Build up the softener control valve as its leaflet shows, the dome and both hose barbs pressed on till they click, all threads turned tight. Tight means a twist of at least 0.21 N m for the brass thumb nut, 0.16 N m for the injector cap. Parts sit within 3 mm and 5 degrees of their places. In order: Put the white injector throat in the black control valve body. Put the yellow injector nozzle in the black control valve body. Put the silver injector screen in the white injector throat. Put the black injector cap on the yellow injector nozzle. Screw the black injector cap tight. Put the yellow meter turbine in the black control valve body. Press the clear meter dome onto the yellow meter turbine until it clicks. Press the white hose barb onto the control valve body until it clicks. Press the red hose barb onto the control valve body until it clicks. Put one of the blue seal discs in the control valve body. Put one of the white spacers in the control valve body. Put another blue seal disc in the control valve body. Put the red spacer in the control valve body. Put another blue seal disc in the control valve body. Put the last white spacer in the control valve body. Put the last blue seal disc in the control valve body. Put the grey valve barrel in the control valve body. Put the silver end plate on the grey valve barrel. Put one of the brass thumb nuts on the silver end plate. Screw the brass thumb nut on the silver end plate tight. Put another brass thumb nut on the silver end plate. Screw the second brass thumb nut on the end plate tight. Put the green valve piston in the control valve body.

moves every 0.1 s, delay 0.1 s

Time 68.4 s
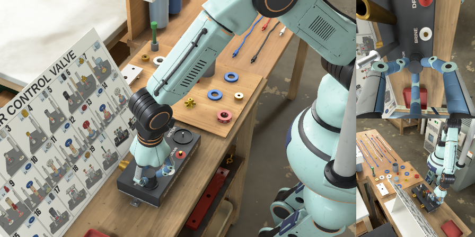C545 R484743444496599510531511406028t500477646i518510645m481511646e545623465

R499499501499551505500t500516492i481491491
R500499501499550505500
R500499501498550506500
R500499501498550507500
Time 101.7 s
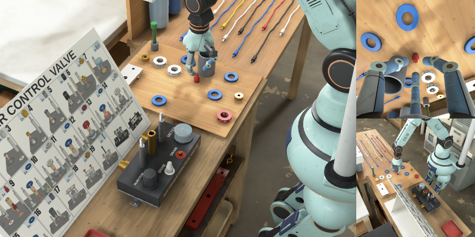C545 R518750558500600500400500504032t500476646i521512647m479512646e559618524

R500512500t500504501i495497500m504498501
R500510500t500504501i496497500m504498501
R500507500t500504500i495497500m504498500
R500504500t500506500i495497500m505497500
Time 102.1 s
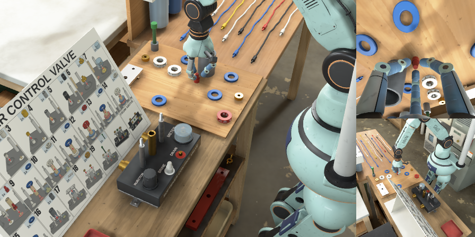C545 R518755558500600500400500504022t500481647i515509647m484510647e556621526

R500501500t500506500i495497500m505497500
Rt500505500i495497500m505497500
Rt500505500i495497500m506497500
Rt500506499i497498499m504498499
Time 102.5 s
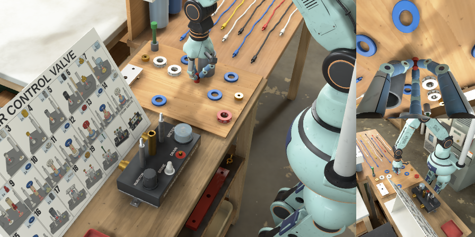C545 R518756558500600500400500504010t500487647i510506647m488507648e556621527

R500496500t500503498i495497497m505497497
R500492500t500506496i491495494m509494494
R500487500t500508495i487493492m513492492
R500483498i488494493m512493493
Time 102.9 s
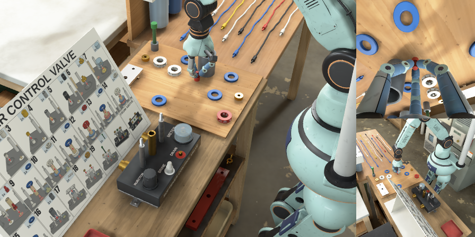C545 R518753558500600500400500504008t500488647i509505647m489506647e557620526

R498479490500498500500i489494493
R496477479500495500500
R495477466500493500500
R493478456500492499500
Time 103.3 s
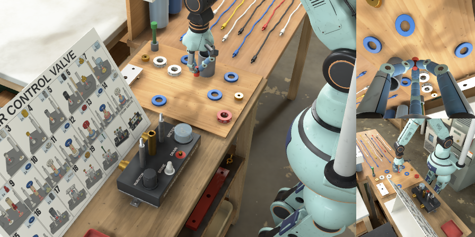C545 R516743549499600500400499497007t500488646i509505646m490506647e562613518

R492481452500491499500
R492484452500490500500
R492485451499490500500
R492486451499490500500
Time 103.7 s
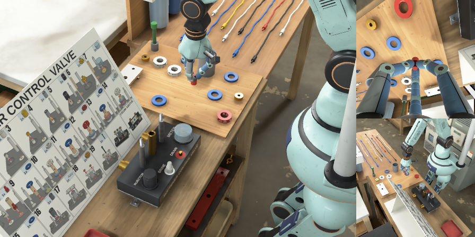C545 R514736531500600501401500485007t500488646i509505646m490506647e564608508

R492488450499490500500
R491490449499490500500
R491492449499490500500
R491494449499490500500
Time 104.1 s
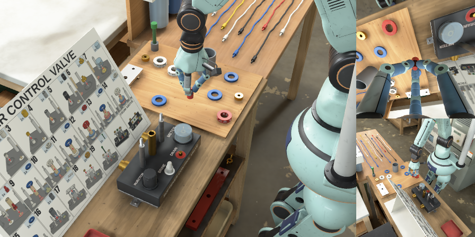C545 R510731509500600501405500470007t500488646i509505646m490506647e567604499

R491496448499490500500
R491498448499490500500
R491502449499490500500i490494494
R492507451499490500500
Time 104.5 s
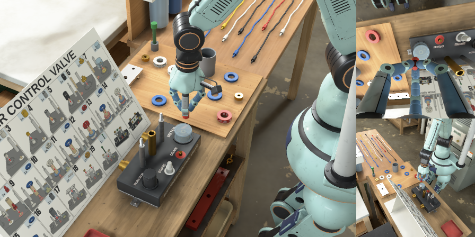C545 R506730487500600501410500456007t500488646i509505646m490506647e567604490

R493514459499492500500
R494519467499494500500
R496522479499496500500
R498520490
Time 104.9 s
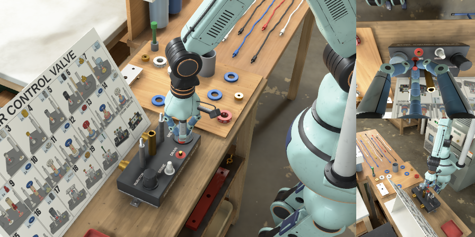C545 R504736470500600501416500446007t500488646i509505646m490506647e561607483

R499512497499499500500
hold
hold
hold
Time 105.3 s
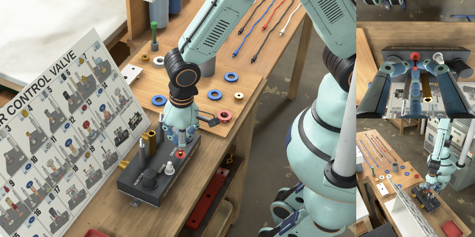C545 R503740469500600500416500445007t500488646i509505646m490506647e556610481

R500503501
R499506501
R499507501
R499506501500500501500
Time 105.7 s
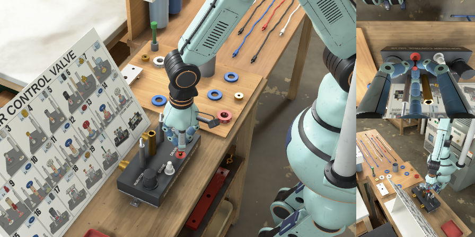C545 R503742469500600500416500445007t500488646i509505646m490506647e555611481

R500505500
R500505500
R500504500
hold
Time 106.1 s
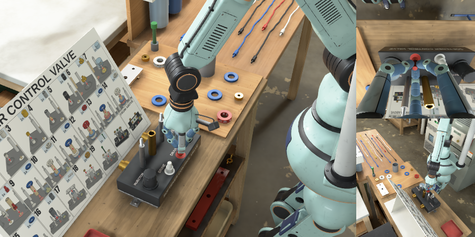C545 R503744469499600500416499445007t500488646i509505646m490506647e554612481

hold
hold
R500503500t500513493i486491491m517490489
R500506500501500500500t500515492i483489489m519489487
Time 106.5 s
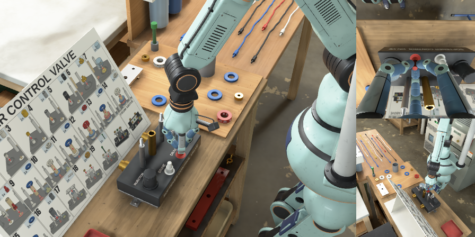C545 R503745469499600500416499445007t500488646i509505646m490506647e554612481

R500508500
R500508500
R500511500
R500514500i481490488
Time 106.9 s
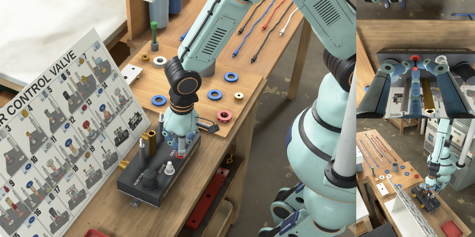C545 R503746469499600501416499445006t500488646i509505646m491506646e553613481

hold
hold
R500508501
R500504501
R500500501
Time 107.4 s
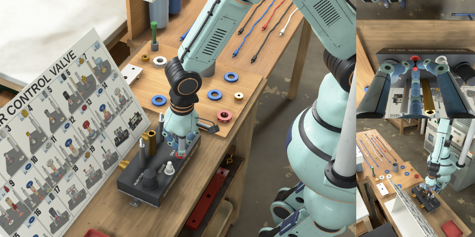C545 R503746469499600501416499445006t500488646i509505646m491506646e552613481

R500497500
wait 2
R500498501t500514493i482490488m517490489
Rt500503499i492495496m508495496
Rt500478507i517510506m483509506
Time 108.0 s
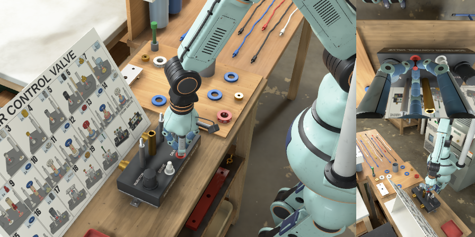C545 R503746469499600501416500445007t500488646i509505646m490506646e553613481

Rt500449506i543525506m458524506
Rt500435500i556533501m449529503
Ri543525498m453527496
Rt500474494i529517493m470517493
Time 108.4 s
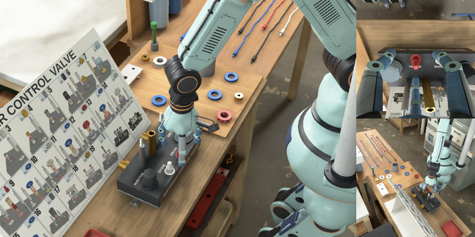C545 R503745469499600501416500445105t500434652i551529653m451528653e553612481

Rt500491497
Rt500496498
hold
R500499500t500504499i496498499m504498499
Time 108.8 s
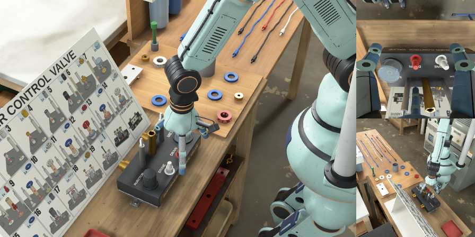C545 R503745469499600501416500445142t500419647i570541647m430541647e553612481

R500494500t500515500i490494500m510494500
R500487500t500513500m510494500
R500478499t500510500i491495500m510494500
R500472500t500505499i491495499m509495499
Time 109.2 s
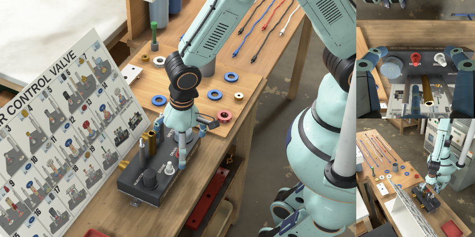C545 R503741469499600501416500445124t500431647i561535647m439535647e555611481

R500468502t500504500i491495500m509495500
R499467504t500504500i491495500m510494500
R498470508t500506500i490494500m511494500
R497474512t500508500i491494500m510494500
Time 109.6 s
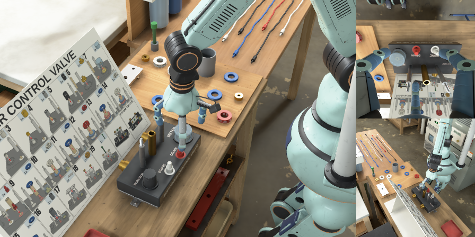C545 R503727470499600501416499445104t500437647i551530647m450529647e564605483

R496480517t500508500i491495500m510494500
R495485521t500508500i491495499m504498500
R493491527t500508500i496498500m504498500
R492498531t500508500i496498499m503498499
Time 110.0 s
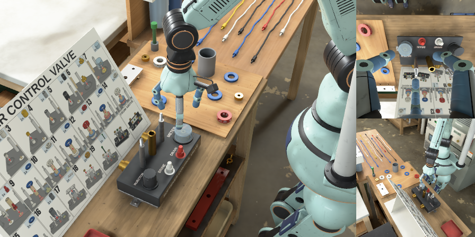C545 R501719478499600501416499445082t500446647i540523647m460523647e569603486

R492504535t500509499
R491508537500501500500t500502500i493496499m507496499
R491513537t500504500i499499500m501500500
R492516536t500506500i494496499m506496499
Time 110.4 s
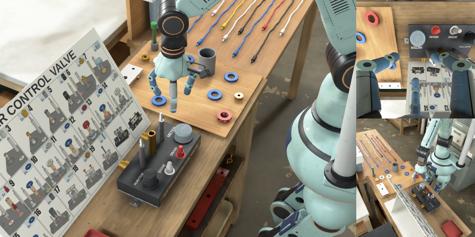C545 R497721494499600500416500446070t500454646i536521646m464521646e566604491

R492518535t500502499i502501500m498501500
R492520535
R492521533t500498500
R492523533
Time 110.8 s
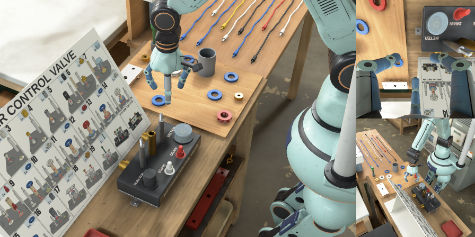C545 R493731511500600500416500446070t500456646i537521646m463521646e557610499

R492524532
R493525531500500500500
R493526530
R493527528
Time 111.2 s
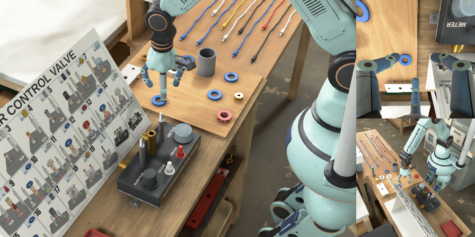C545 R490740523500600499416500446070t500456646i537521646m463521646e551616504

R494527524
R495526520
R497521514
R499515507
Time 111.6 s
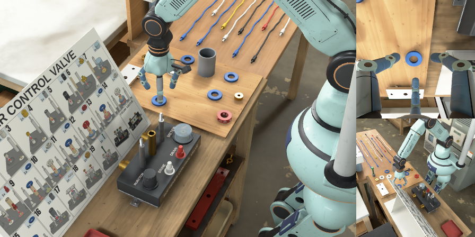C545 R488752533500600500416500446070t500456646i537521646m463521646e544625511

R499507503
R500502500
hold
hold
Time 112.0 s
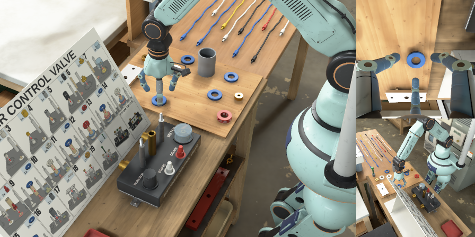C545 R488754534500600500416500446070t500456646i537521646m463521646e542627513

R499509500t500504495i496498494m504498494
R498518500t500505494
R499521500t500505494i496498494m504498494
R500517500t500505494i496498494m504498494
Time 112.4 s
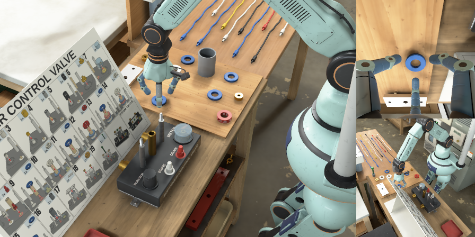C545 R487760534500600500416500446061t500461641i533519640m467519640e539631514

R500513500t500504495i496498494m504498494
R500510500i496498494m504498494
R500507500t500502498i496498496m504498496
Rt500503499i496498498m504498498
